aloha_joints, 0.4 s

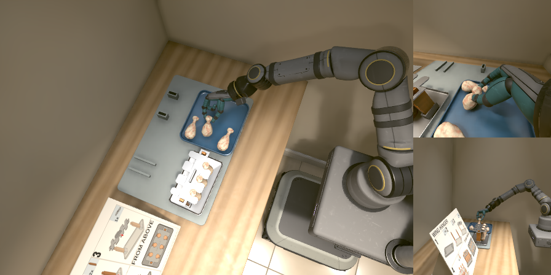R joints 59 50 49 97 33 21 -36, 586 -43 96, 10 68 -73, 99 -17 -2, 8, tips 12 24 105, 13 53 105, 6 37 57. Torso joints 576. Base. Camera 381 303 964, 20 -30 -93, -93 -37 -8
[1.028, 0.878, 0.850, 1.685, 0.583, 0.366, -0.621, 0.10, 0.012, 0.024, 0.105, 0.013, 0.053, 0.105, 0.006, 0.037, 0.057, 0.576, 0.000, 0.000, 0.000]

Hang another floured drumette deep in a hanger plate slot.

[0.956, 0.726, 0.921, 1.794, 0.765, 0.032, -0.401, 0.00, 0.013, 0.030, 0.103, 0.014, 0.048, 0.104, 0.006, 0.037, 0.057, 0.576, 0.000, 0.000, 0.000]
